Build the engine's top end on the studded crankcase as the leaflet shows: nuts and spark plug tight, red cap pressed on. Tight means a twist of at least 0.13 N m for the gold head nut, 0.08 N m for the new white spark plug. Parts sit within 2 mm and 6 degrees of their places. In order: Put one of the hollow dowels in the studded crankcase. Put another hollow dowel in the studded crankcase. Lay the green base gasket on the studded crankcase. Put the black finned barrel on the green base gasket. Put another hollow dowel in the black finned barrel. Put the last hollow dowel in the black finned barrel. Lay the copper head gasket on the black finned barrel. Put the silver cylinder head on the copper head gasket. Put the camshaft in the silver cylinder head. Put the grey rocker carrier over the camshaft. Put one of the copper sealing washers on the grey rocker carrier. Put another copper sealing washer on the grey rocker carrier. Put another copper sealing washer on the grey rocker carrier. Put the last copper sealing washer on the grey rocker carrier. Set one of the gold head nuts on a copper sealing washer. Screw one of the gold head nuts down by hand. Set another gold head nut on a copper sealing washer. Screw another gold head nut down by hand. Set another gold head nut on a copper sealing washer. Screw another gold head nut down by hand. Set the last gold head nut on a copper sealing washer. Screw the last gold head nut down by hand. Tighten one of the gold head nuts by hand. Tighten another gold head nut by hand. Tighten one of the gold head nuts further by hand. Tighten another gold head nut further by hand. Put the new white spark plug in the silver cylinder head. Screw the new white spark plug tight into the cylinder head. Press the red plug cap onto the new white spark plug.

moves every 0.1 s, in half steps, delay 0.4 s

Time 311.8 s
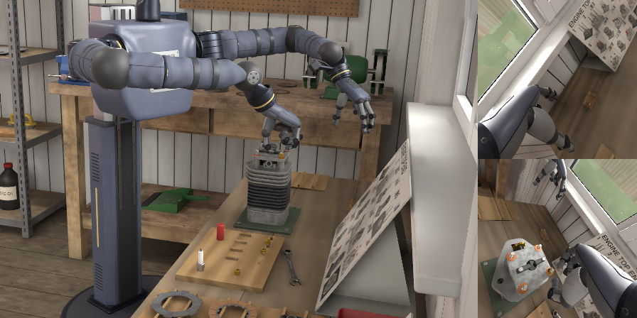C517 R532608603500600500595500531011t518528606i518566608m506543574r491540566l479539559e435554566 L589605671499600500426499568094t515508624i524399625m506399625r490459566l479461560e552553766

R468550412500520500500
R468550412500520500500
R468550412500520500500
R467548411500520500500e471518496
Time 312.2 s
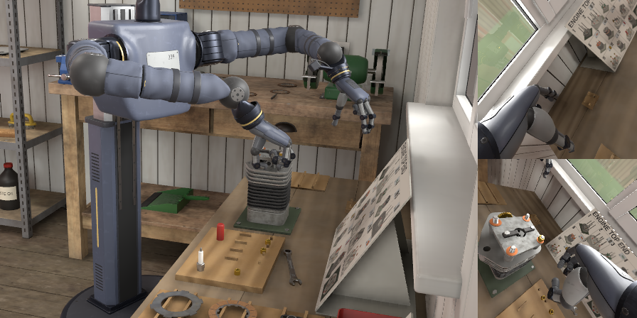C517 R526618584500600500599500517011t518528606i518566608m506543574r491540566l479539559e425558563 L588605671499600500426499568094t515508624i524399625m506399625r490459566l479461560e552553766

R468548412500520500500e476514497
R468550412500518500500 Le500496500
R468550412499518501500
R468548412497520500500
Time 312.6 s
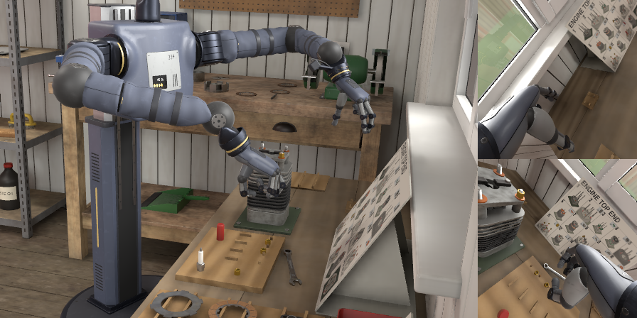C517 R519630564500600501600500501011t518528606i518566608m506543574r491540566l479539559e417564562 L588605671499600500426499568094t515508624i524399625m506399625r490459566l479461560e552553766

R470548417499520499500
R475546426499516499500
R483542453500510500500
R492534479
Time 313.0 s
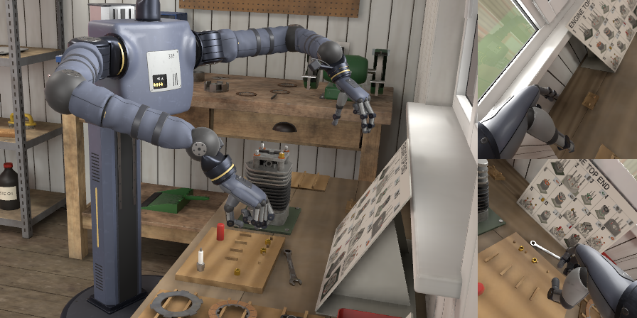C517 R512641545500600500599500487011t518528606i518566608m506543574r491540566l479539559e413568562 L588605671499600500426499568094t515508624i524399625m506399625r490459566l479461560e552553766

R500518494
hold
R500498500499502499500
hold
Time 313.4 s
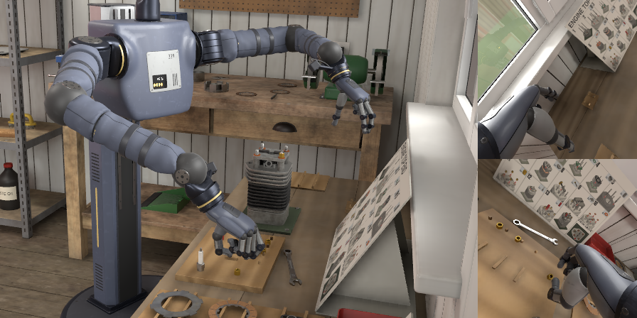C517 R508650534500600501598500479011t518528606i518566608m506543574r491540566l479539559e414574562 L588605671499600500426499568094t515508624i524399625m506399625r490459566l479461560e552553766

hold
R501510501499496501500
R501520501
R501524501501496501500
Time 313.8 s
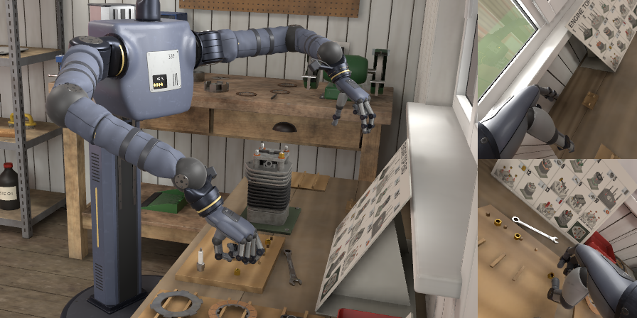C517 R508651533501600500597499478011t518528606i518566608m506543574r491540566l479539559e414574562 L588605671499600500426499568094t515508624i524399625m506399625r490459566l479461560e552553766

R499522501
R499520501
R500516500
R500510500
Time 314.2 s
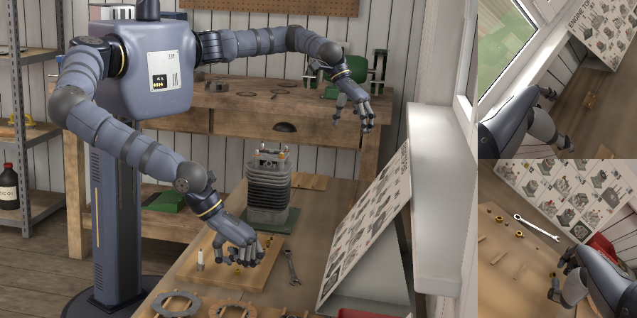C517 R508654534500600500598500480011t518528606i518566608m506543574r491540566l479539559e415577563 L588605671499600500426499568094t515508624i524399625m506399625r490459566l479461560e552553766

hold
R500500500
hold
Rt500504500i500496500
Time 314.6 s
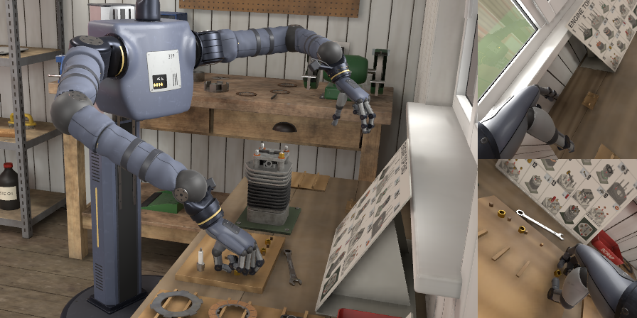C517 R508658534500600500598500481011t518528606i518566608m506543574r491540566l479539559e416579564 L588605671499600500426499568094t515508624i524399625m506399625r490459566l479461560e552553766

Rt499505500i500495500
Ri500495500
Ri501495500
Rt500501500i500496500
Rt500501500
Rt501499499i500499499m500500499
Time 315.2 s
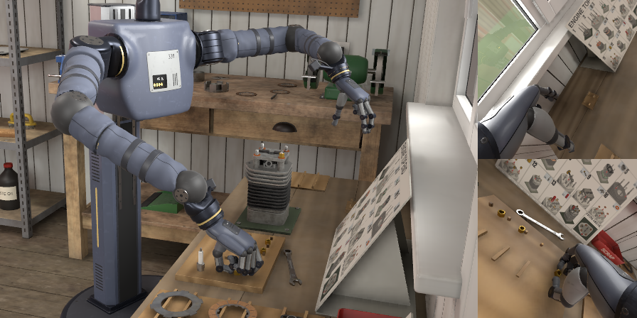C517 R508658534500600500598500481005t517532606i518562608m506543574r491540566l479539559e416579564 L588605671499600500426499568094t515508624i524399625m506399625r490459566l479461560e552553766

Rt501502498i501497498m500500497r500500497l500500498
hold
Rt500504498i501495498m500500497l501500497
Rt500504499m500500497r499500497
